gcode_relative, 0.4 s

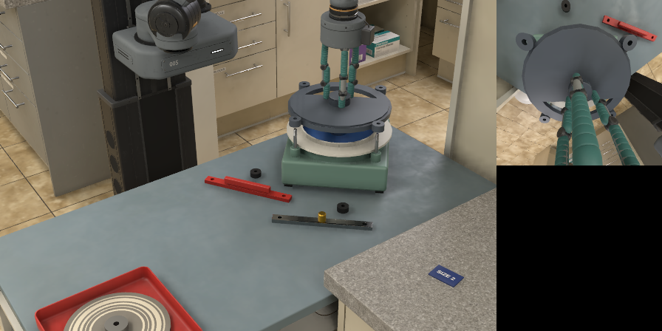R 523 225 198, 0 -1 -100, -1 -100 1, 50. Base. Camera 1741 -799 993, -72 45 -53, 55 84 -3

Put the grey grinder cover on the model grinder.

G91 G1 X-6.3 Y5.8 Z-9.3 A0.0 B0.0 C0.0 S44.7
